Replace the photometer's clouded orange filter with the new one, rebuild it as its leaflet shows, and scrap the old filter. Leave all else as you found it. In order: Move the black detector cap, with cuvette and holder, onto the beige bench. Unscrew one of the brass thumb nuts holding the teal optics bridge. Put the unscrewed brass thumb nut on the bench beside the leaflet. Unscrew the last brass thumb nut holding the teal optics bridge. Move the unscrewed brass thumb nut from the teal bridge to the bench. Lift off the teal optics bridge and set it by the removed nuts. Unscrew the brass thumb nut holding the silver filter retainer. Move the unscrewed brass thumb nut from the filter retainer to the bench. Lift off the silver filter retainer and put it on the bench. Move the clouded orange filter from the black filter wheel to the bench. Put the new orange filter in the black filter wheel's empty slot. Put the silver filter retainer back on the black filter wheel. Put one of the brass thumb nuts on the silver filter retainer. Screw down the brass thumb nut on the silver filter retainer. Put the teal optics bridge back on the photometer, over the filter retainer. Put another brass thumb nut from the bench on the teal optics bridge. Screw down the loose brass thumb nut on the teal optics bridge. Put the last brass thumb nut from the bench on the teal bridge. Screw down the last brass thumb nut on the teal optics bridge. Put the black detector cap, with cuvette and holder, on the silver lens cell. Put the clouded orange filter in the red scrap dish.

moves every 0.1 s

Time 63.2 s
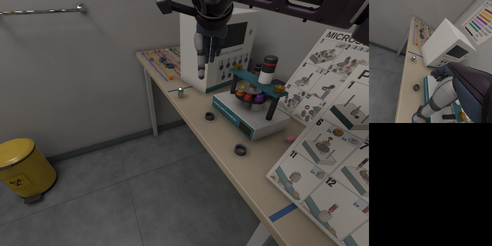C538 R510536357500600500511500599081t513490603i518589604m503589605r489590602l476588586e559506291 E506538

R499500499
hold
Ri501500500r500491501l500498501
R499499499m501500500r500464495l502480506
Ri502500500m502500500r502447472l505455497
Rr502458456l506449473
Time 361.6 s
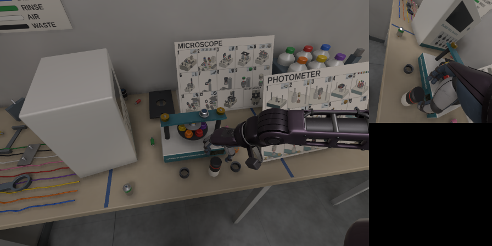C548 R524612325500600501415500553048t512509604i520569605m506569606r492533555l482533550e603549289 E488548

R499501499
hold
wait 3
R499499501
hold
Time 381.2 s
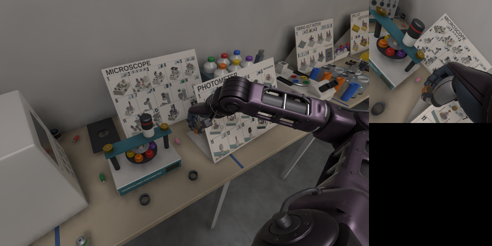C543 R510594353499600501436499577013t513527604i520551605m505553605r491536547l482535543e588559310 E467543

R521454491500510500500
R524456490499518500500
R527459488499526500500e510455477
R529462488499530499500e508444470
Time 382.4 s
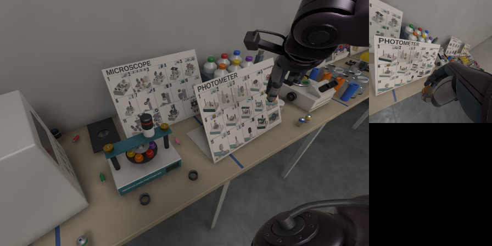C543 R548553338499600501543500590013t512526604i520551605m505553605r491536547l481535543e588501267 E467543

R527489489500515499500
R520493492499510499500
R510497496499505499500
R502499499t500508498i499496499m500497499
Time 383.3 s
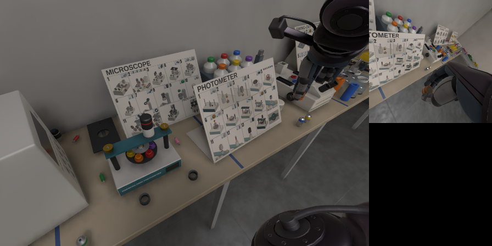C543 R560549333500600500561500580013t512526605i520551605m505553605r491536547l481535543e587501260 E467543

hold
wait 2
B502503504
B505507511
R496500501 B509512520
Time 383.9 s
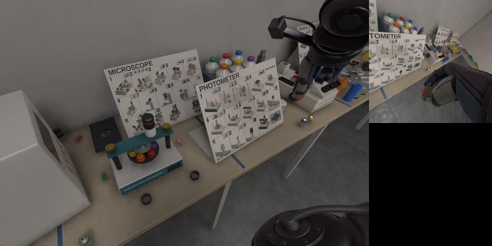C543 R559549333500600500561500580013t512526605i520551605m505553605r491536547l481535543e586501261 E467543

B512517528
B515523536
B518527543
B521531550
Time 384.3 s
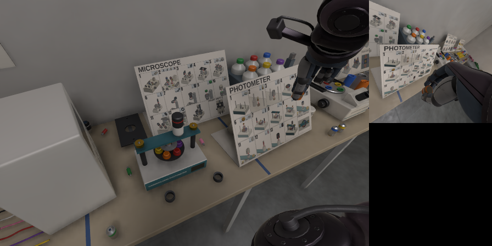C543 R559549333500600500561500580013t512526605i520551605m505553605r491536547l481535543e586500261 E467543

B523535556
B525539562
B528543568
B529546572
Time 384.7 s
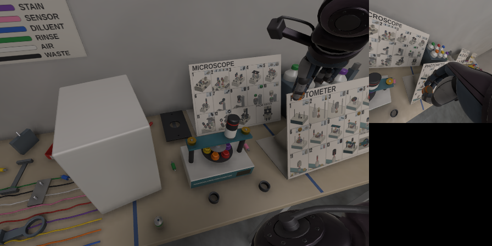C543 R559549333500600500561500580013t512526605i520551605m505553605r491536547l481535543e587500260 E467543

B531549577
B531551579
B532552581
B532552582
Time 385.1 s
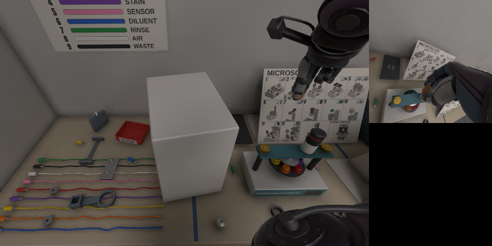C543 R559549333500600500561500580013t512526605i520551605m505553605r491536547l481535543e587500260 E467543

B533553583
B533553582
B533552582
B531550579
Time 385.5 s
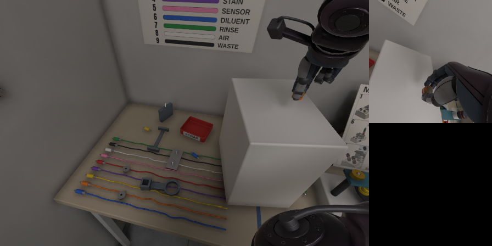C543 R559549333500600500561500580013t512526605i520551605m505553605r491536547l481535543e588500260 E467543

B530549577
R500499498 B529546572
B528544569
B526540563
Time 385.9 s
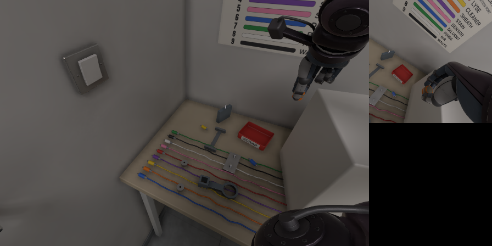C543 R560549333500600500561500580013t512526605i520551605m505553605r491536547l481535543e587500260 E467543

B523536557
B521532552
B519528545
B516523537
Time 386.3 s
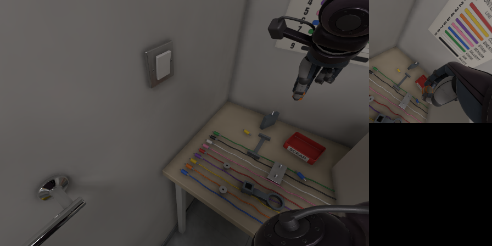C543 R560549334500600500561500580013t512526605i520551605m505553605r491536547l481535543e588501260 E467543

B512518529
B509513521
B506507512
hold
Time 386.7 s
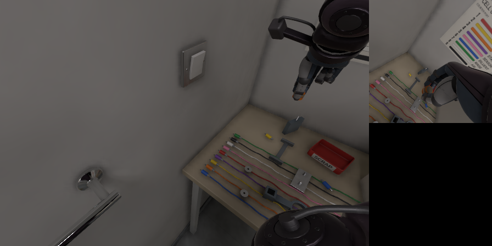C543 R560549334500600500561500580013t512526605i520551605m505553605r491536547l481535543e588501261 E467543

hold
hold
hold
hold
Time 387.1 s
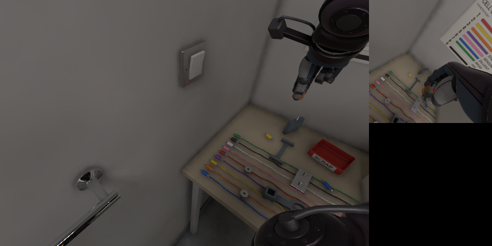C543 R560549334500600500561500580013t512526605i520551605m505553605r491536547l481535543e587501261 E467543

hold
hold
R501500501
R510500504500501500500
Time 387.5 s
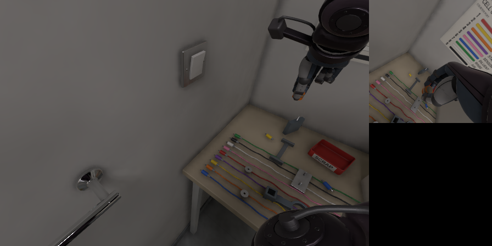C543 R560549334500600500561500580013t512526605i520551605m505553605r491536547l481535543e587501260 E467543

R522501507500503500500
R535504511500508500500
R542507514500513500500t502509497i499495498
R541509514500517499500t502510497i499494498m500495498e499499507
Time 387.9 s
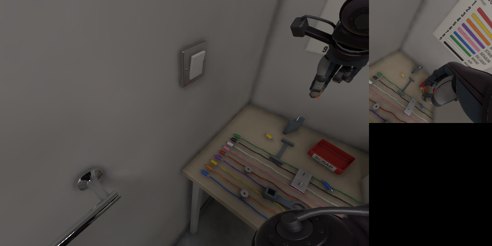C543 R574551338499600500569501572013t512526605i520551605m505553605r491536547l481535543e590504260 E467543

R537510513500519499500t502511497e490489509
R532510511500519499500e490489513
R530510510500519499500m500495498
R528511510501519499500
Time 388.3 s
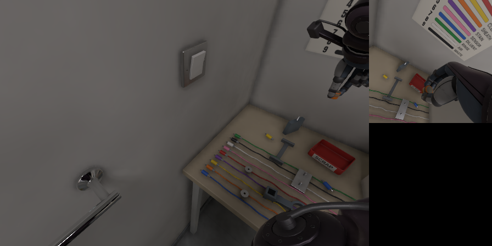C543 R589555343499600500586501550013t512526604i520551605m505553605r491536547l481535543e588501266 E467543

R527513510501519499500e493496521
R526514509500519499500e489493523
R526514509500518499500e493499525
R526516510500518499500e497504526
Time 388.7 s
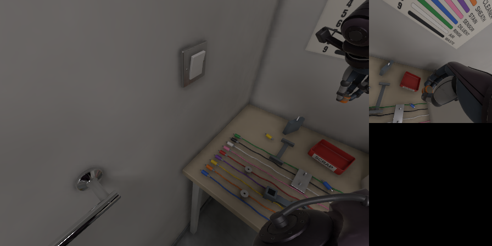C543 R600561346500600500596500528013t513526604i520551605m505553605r491536547l481535543e585500275 E467543

R529519510500519500500e494505530
R531524510500519500500e497511531
R532528511500517499500e499516533
R534533511500513499500e501521533
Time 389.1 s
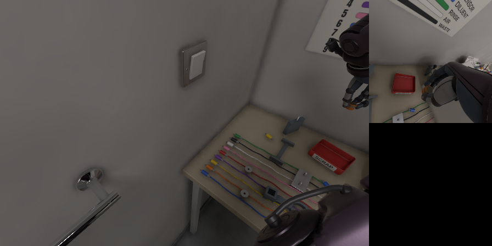C543 R615572351499600499600501497013t513526605i520551605m505553605r491536547l481535543e583504288 E467543

R534537511501509499500e507529529
R530541510501505499500e511534523
R527544509
R523547508
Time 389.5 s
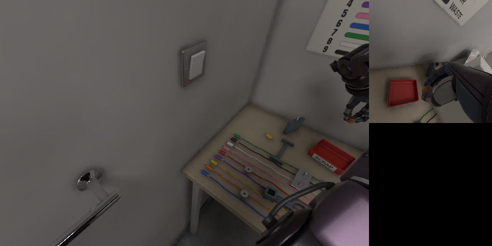C543 R629589356500600500599500488013t513526605i520551605m505553605r491536547l481535543e587518298 E467543

R518548507
R513546505
R509544503
R504534501
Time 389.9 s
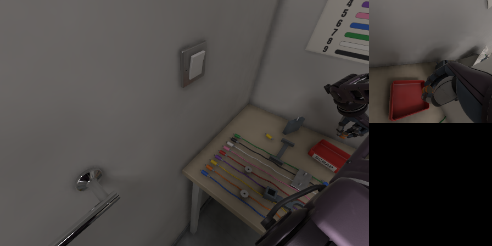C543 R636609358500600500599500488013t513527605i520551605m505553605r491536547l481535543e590534304 E467543

R500525500
R499517500t500509497
R499512500t499507498i499496499m500497499
R499506500
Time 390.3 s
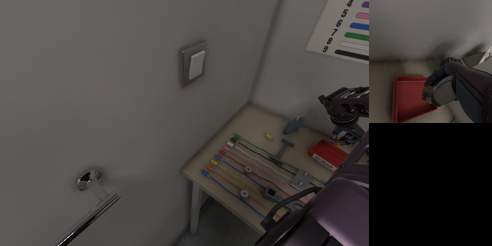C543 R637618358500600500599500488013t513527604i520550605m505553605r491536547l481535543e591541305 E467543

hold
hold
hold
hold
hold
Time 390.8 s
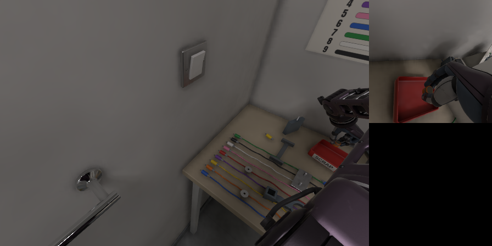C543 R637619359500600500599500488013t512526604i519550605m505554605r491536547l481535543e591541305 E467543

R499498499
hold
hold
hold
R499512498
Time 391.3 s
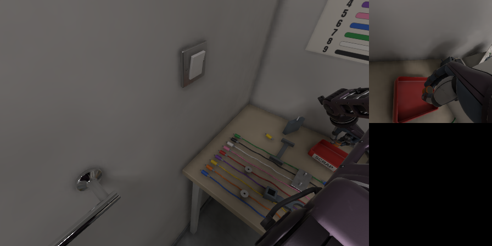C543 R637618359500600500599500488013t512526604i519550605m505554605r491536547l481535543e591541305 E467543

R500524497
R500529498
R499529499
R499524499500500500500
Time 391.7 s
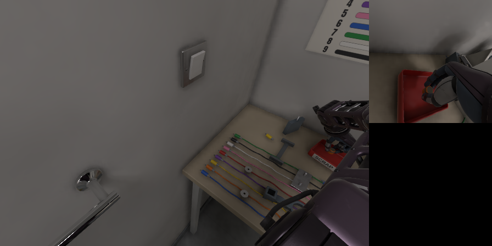C543 R637630358500600500599500488013t512526604i519550605m505554605r491536547l481535543e592551305 E467543

R499518499
R499509499
hold
hold
hold
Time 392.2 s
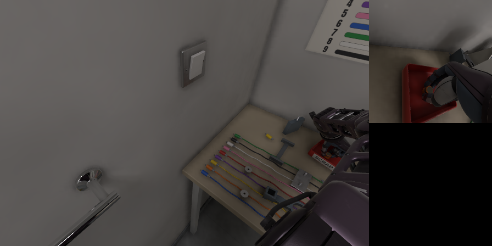C543 R637635358500600500599500488013t512526604i519550605m505554605r491536547l481535543e592556306 E467543

R499500500
R499502500
R498503499
R498503499
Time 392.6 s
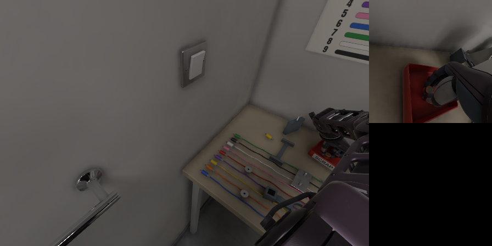C543 R637636358500600500599500488013t512526604i519550605m505554605r491536547l481535543e592557306 E467543

R499499499
hold
hold
Rt502508498
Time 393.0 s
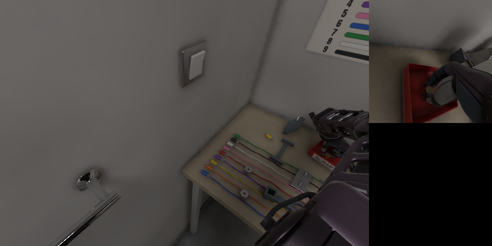C543 R637636358500600500599500488013t512526604i519550605m505554605r491536547l481535543e592557306 E467543

hold
hold
Rt501506498i500498499m500497499
Rt500502500i500499500m500499500
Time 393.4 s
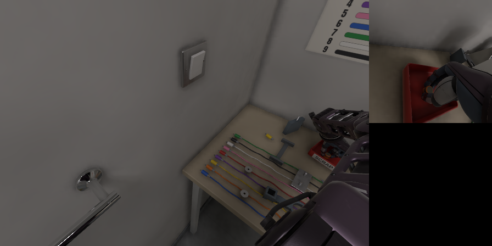C543 R637636358500600500599500488013t512526605i519550605m505554605r491536547l481535543e592557306 E467543

Rt500499500i500501500m500501500
Rt500497500i500503500m500504500
Rt500495500i500507500m500506500
Rt500490500i500512500m500510500r500500501l500500502
